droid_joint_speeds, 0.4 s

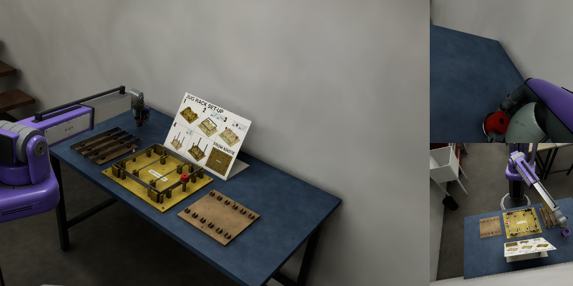R joints -41 80 297 11 -44 -19, 683 601 46, 0 0 -100, 59 81 0, 24, tips 15 27 122, 21 68 123, 4 66 123, -13 61 119, -28 63 108. Torso joints 698. Base. Camera -5 -1280 1105, 46 73 -50, 87 -49 9

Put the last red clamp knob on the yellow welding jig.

[0.14, 0.04, -0.056, 0.51, -0.31, -0.97, 0.89, 0.000, 0.000, 0.000, 0.000, 0.000, 0.000, 0.000, 0.000, 0.000, 0.000, 0.000, 0.000, 0.000, 0.000, 0.000, 0.000, 0.000, 0.000, 0.000]
